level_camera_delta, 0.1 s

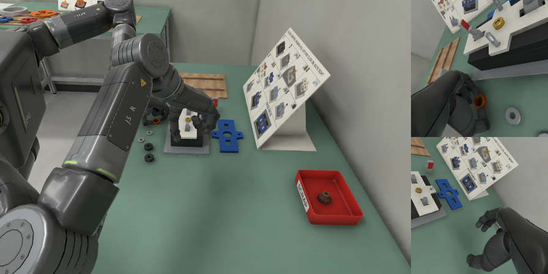R -16 370 489, 0 100 0, 86 0 50, 56, tips 15 12 125, 24 82 125, 6 82 125, -10 40 66, -21 39 59. L -155 560 785, -8 99 11, -81 0 -59, 14, tips 17 -26 106, 18 -66 107, 6 -44 67, -10 -40 60, -21 -40 54. Base. Camera 557, 3 62 79, 100 -4 0

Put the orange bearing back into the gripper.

R500500500500500500501t500500500i500500500m500500500r500500500l500500500 L500497501500500500486t500494498i501506499m500500499r500499498l500501499 B500500500
